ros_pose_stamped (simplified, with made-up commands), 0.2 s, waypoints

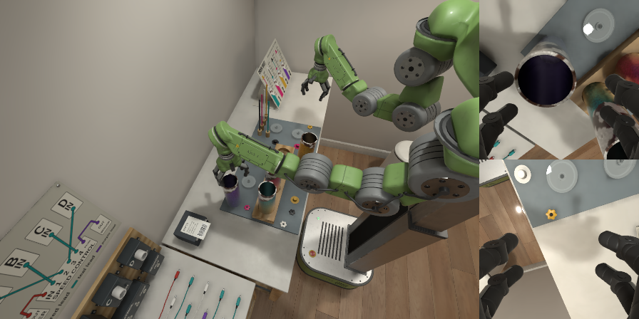R 379 -442 263, 0 0 -100, 96 -29 0, 77, tips 19 -47 146, 18 46 146, -18 46 146, -18 -47 147. L 614 150 247, -2 0 -100, -72 -70 1, 88, tips 18 52 146, 18 -52 146, -18 -52 147, -18 52 147. Base. Camera 359 565 1022, 27 -52 -81, -93 -35 -8
right_pose: {position: {x: 0.3794, y: -0.4424, z: 0.2635}, orientation: {x: 0.804, y: 0.595, z: 0.001, w: 0.002}}
right_gripper: {position: 0.0773}
right_thumb: {thumb_x: 0.0188, thumb_y: -0.0470, thumb_z: 0.1463}
right_index: {index_x: 0.0184, index_y: 0.0464, index_z: 0.1464}
right_middle: {middle_x: -0.0184, middle_y: 0.0463, middle_z: 0.1465}
right_ring: {ring_x: -0.0184, ring_y: -0.0470, ring_z: 0.1466}
left_pose: {position: {x: 0.6137, y: 0.1499, z: 0.2469}, orientation: {x: 0.921, y: -0.389, z: -0.007, w: 0.005}}
left_gripper: {position: 0.0881}
left_thumb: {thumb_x: 0.0182, thumb_y: 0.0521, thumb_z: 0.1463}
left_index: {index_x: 0.0184, index_y: -0.0520, index_z: 0.1463}
left_middle: {middle_x: -0.0184, middle_y: -0.0518, middle_z: 0.1466}
left_ring: {ring_x: -0.0184, ring_y: 0.0523, ring_z: 0.1465}
base: {forward: 0.0000, left: 0.0000, turn_left: 0.000}

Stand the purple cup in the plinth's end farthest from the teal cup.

right_pose: {position: {x: 0.3793, y: -0.4428, z: 0.2632}, orientation: {x: 0.803, y: 0.596, z: 0.000, w: 0.001}}
right_gripper: {position: 0.0784}
right_thumb: {thumb_x: 0.0188, thumb_y: -0.0468, thumb_z: 0.1463}
right_index: {index_x: 0.0184, index_y: 0.0460, index_z: 0.1463}
right_middle: {middle_x: -0.0184, middle_y: 0.0465, middle_z: 0.1464}
right_ring: {ring_x: -0.0184, ring_y: -0.0474, ring_z: 0.1465}
left_pose: {position: {x: 0.6269, y: 0.1609, z: 0.2330}, orientation: {x: 0.921, y: -0.389, z: -0.001, w: 0.000}}
left_gripper: {position: 0.0885}
left_thumb: {thumb_x: 0.0182, thumb_y: 0.0527, thumb_z: 0.1463}
left_index: {index_x: 0.0184, index_y: -0.0523, index_z: 0.1463}
left_middle: {middle_x: -0.0184, middle_y: -0.0528, middle_z: 0.1466}
base: {forward: 0.0002, left: 0.0000, turn_left: 0.000}
